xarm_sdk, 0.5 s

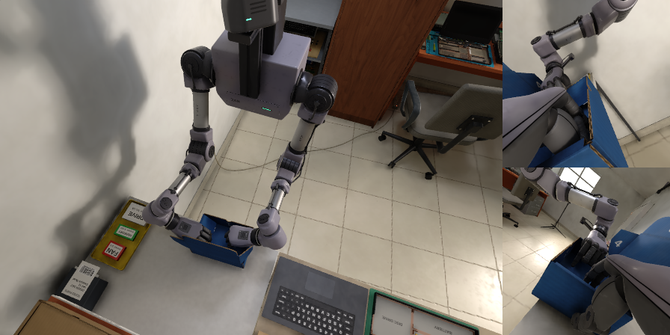R 497 -57 854, -1 27 -96, -4 96 27, 47, tips 15 16 124, 23 77 125, 5 78 125, -14 78 122, -35 79 109. L 451 58 833, 5 -33 -94, -16 93 -34, 0, tips 21 -45 81, 21 -50 126, 5 -44 74, -11 -40 66, -27 -37 60. Base. Camera 769 242 1921, -51 -18 -84, -35 94 1
right.set_servo_cartesian([496.8, -56.9, 854.4, 164.5, -0.1, -177.8])
right.set_gripper_position(417)
right.move_thumb(15.1, 15.6, 124.2)
right.move_index(23.2, 77.3, 125.0)
right.move_middle(5.0, 78.1, 125.2)
right.move_ring(-13.5, 78.0, 121.8)
right.move_little(-34.7, 78.6, 109.4)
left.set_servo_cartesian([451.0, 58.4, 833.4, -160.4, -0.1, -170.5])
left.set_gripper_position(0)
left.move_thumb(21.3, -44.5, 80.7)
left.move_index(20.7, -50.4, 125.5)
left.move_middle(5.0, -43.8, 74.3)
left.move_ring(-11.3, -39.5, 66.1)
left.move_little(-27.0, -37.5, 59.9)
base.move(0.0, 0.0, 0.0)

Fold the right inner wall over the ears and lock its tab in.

right.set_servo_cartesian([496.7, -62.1, 849.2, 168.2, -0.2, -177.8])
right.set_gripper_position(370)
right.move_thumb(15.1, 22.6, 124.2)
right.move_index(23.2, 78.1, 125.2)
right.move_middle(5.0, 78.6, 124.8)
right.move_ring(-13.6, 73.0, 121.8)
right.move_little(-33.7, 71.6, 109.4)
left.set_servo_cartesian([448.6, 59.1, 827.5, -160.9, -0.2, -170.4])
left.move_thumb(21.2, -44.6, 80.8)
left.move_index(20.7, -51.6, 125.6)
left.move_middle(5.0, -43.0, 74.3)
left.move_ring(-11.2, -39.5, 66.0)
left.move_little(-26.9, -37.5, 59.8)
base.move(-0.1, 0.0, 0.0)
